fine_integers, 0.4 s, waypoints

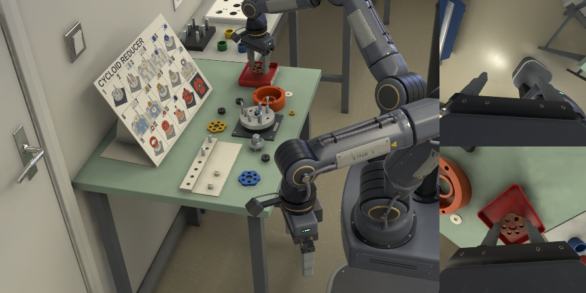R 537 -461 42, 0 0 -100, 86 -51 0, 56. L 202 460 200, 0 0 -100, 47 -88 0, 110. Base. Camera -10 1367 1186, 29 -74 -61, -95 -30 -9
53728,-46148,4198,-27278,-15513,-22,5554,20236,46006,20028,30433,7659,16,11000,0,0,0

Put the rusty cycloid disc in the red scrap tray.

53685,-46070,1778,-27280,-15524,-25,4577,20239,45992,20041,30426,7658,12,11000,7,-4,-4
